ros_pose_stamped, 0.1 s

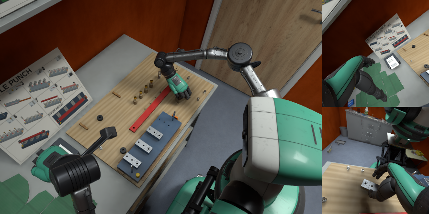R 461 -297 912, -12 -32 -94, -95 32 1, 42, tips 15 18 124, 23 75 126, 6 75 126, -10 40 66, -21 39 59. L 492 338 1220, 0 0 -100, -100 0 0, 96, tips 15 12 123, 21 -106 124, 4 -106 125, -13 -107 122, -28 -104 102. Base. Camera 228 394 1813, 25 -50 -83, -83 -55 8
right_pose: {position: {x: 0.4612, y: -0.2965, z: 0.9122}, orientation: {x: 0.573, y: -0.801, z: 0.095, w: 0.145}}
right_gripper: {position: 0.0417}
right_thumb: {thumb_x: 0.0150, thumb_y: 0.0184, thumb_z: 0.1244}
right_index: {index_x: 0.0235, index_y: 0.0750, index_z: 0.1259}
right_middle: {middle_x: 0.0060, middle_y: 0.0751, middle_z: 0.1257}
right_ring: {ring_x: -0.0098, ring_y: 0.0402, ring_z: 0.0657}
right_little: {little_x: -0.0210, little_y: 0.0393, little_z: 0.0593}
left_pose: {position: {x: 0.4915, y: 0.3384, z: 1.2204}, orientation: {x: 0.707, y: -0.708, z: 0.001, w: 0.000}}
left_gripper: {position: 0.0960}
left_thumb: {thumb_x: 0.0151, thumb_y: 0.0120, thumb_z: 0.1231}
left_index: {index_x: 0.0211, index_y: -0.1057, index_z: 0.1242}
left_middle: {middle_x: 0.0040, middle_y: -0.1062, middle_z: 0.1253}
left_ring: {ring_x: -0.0125, ring_y: -0.1069, ring_z: 0.1215}
left_little: {little_x: -0.0281, little_y: -0.1044, little_z: 0.1022}
base: {forward: 0.0000, left: 0.0000, turn_left: 0.000}

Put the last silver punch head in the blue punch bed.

right_pose: {position: {x: 0.4615, y: -0.2965, z: 0.9048}, orientation: {x: 0.573, y: -0.801, z: 0.096, w: 0.143}}
right_gripper: {position: 0.0422}
right_thumb: {thumb_x: 0.0151, thumb_y: 0.0184, thumb_z: 0.1244}
right_ring: {ring_x: -0.0099, ring_y: 0.0401, ring_z: 0.0654}
right_little: {little_x: -0.0214, little_y: 0.0393, little_z: 0.0586}
left_pose: {position: {x: 0.4912, y: 0.3385, z: 1.2208}, orientation: {x: 0.707, y: -0.708, z: 0.001, w: 0.000}}
base: {forward: 0.0001, left: 0.0001, turn_left: 0.000}
